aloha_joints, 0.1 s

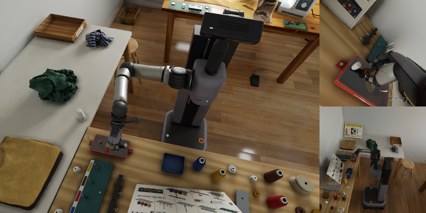R joints 111 100 78 113 -104 -65 24, 435 -405 842, 0 0 -100, 99 -15 0, 16, tips 11 28 103, 20 58 105, 5 54 105, -8 34 55. Torso joints 610. Base. Camera 760 -202 1728, -55 -3 -83, -14 99 6
[1.939, 1.752, 1.364, 1.972, -1.821, -1.139, 0.413, 0.20, 0.011, 0.028, 0.103, 0.020, 0.058, 0.105, 0.005, 0.054, 0.105, -0.008, 0.034, 0.055, 0.610, 0.000, 0.000, 0.000]

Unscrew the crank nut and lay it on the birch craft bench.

[1.946, 1.755, 1.342, 1.888, -1.618, -1.083, 0.040, 0.23, 0.013, 0.026, 0.104, 0.020, 0.058, 0.105, 0.005, 0.052, 0.105, -0.008, 0.034, 0.055, 0.610, 0.000, 0.000, 0.000]
